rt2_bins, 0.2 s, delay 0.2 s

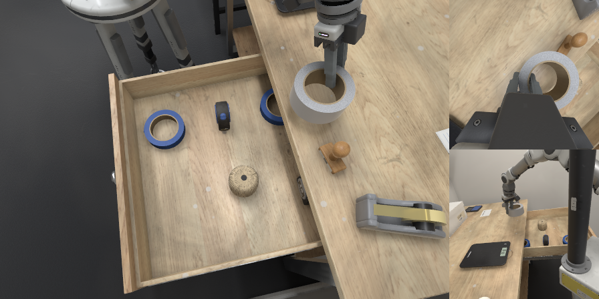R 69 712 240, 4 34 -94, 99 -13 0, 21. Camera 462 718 716, -28 -21 -94, -55 84 -3

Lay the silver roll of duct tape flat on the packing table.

0 112 141 113 127 128 135 255
